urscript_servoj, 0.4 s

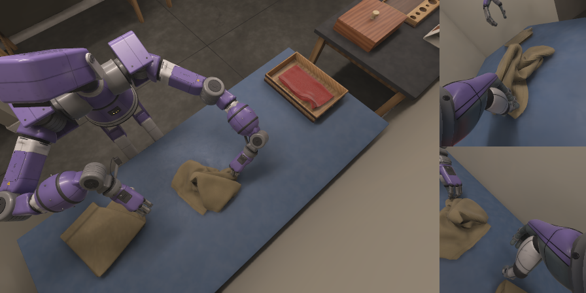R joints 103 52 -75 128 55 -79 60, 475 -110 203, 0 0 -100, 96 27 0, 50, tips 15 15 124, 21 79 125, 4 80 125, -13 80 122. L joints 90 42 -74 41 124 -76 -98, 567 292 28, 2 -12 -99, -10 99 -12, 0, tips 13 -52 122, 22 -51 125, 3 -52 125, -12 -48 121. Torso joints 431. Base. Camera 778 64 1059, -32 22 -92, 62 78 -3
servoj([1.8016, 0.9062, -1.3045, 2.2368, 0.9620, -1.3856, 1.0416]) # right
rq_move(123) # right
set_thumb([0.015, 0.015, 0.124]) # right
set_index([0.021, 0.079, 0.125]) # right
set_middle([0.004, 0.080, 0.125]) # right
set_ring([-0.013, 0.080, 0.122]) # right
servoj([1.5680, 0.7313, -1.2854, 0.7149, 2.1588, -1.3297, -1.7186]) # left
rq_move(255) # left
set_thumb([0.013, -0.052, 0.122]) # left
set_index([0.022, -0.051, 0.125]) # left
set_middle([0.003, -0.052, 0.125]) # left
set_ring([-0.012, -0.048, 0.121]) # left
set_torso([0.431])
set_base([0.000, 0.000, 0.0000])

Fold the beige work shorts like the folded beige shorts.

rq_move(122) # right
set_thumb([0.015, 0.014, 0.124]) # right
set_middle([0.004, 0.079, 0.125]) # right
set_ring([-0.013, 0.079, 0.122]) # right
servoj([1.5832, 0.7187, -1.2918, 0.7148, 2.1272, -1.3624, -1.7817]) # left
rq_move(234) # left
set_thumb([0.015, -0.035, 0.124]) # left
set_index([0.021, -0.058, 0.126]) # left
set_middle([0.004, -0.058, 0.125]) # left
set_ring([-0.012, -0.058, 0.121]) # left
